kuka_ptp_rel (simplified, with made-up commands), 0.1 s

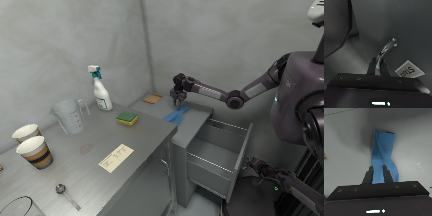R joints 40 3 0 69 11 -101 -89, 653 -269 786, 13 -2 -99, -96 23 -13, 26. L joints -23 19 -67 85 17 -2 -67, 146 -122 526, 45 -68 -58, 69 -15 71, 12. Torso joints 616. Base. Camera 329 652 1401, 37 -76 -54, -92 -38 -9

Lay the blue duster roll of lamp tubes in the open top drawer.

R: PTP_REL {A1 -1.32, A2 -1.42, A3 -1.47, A4 2.17, A5 -0.54, A6 -0.86, A7 0.19}
L: GRIP(0.0)
